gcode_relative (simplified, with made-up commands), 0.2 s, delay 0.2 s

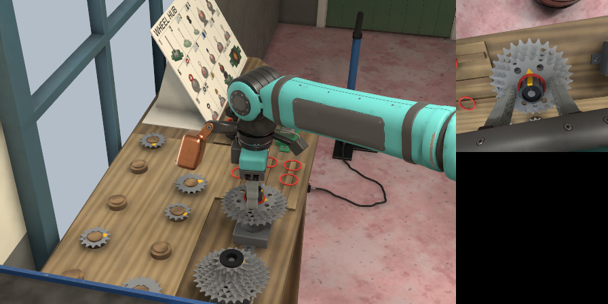R 557 -217 99, 0 0 -100, -20 98 0, 52. Base. Camera 262 747 896, 28 -77 -57, -94 -34 0

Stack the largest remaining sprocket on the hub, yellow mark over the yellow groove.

G91 G1 X0.3 Y0.3 Z8.5 A0.0 B0.0 C0.0 S89.7
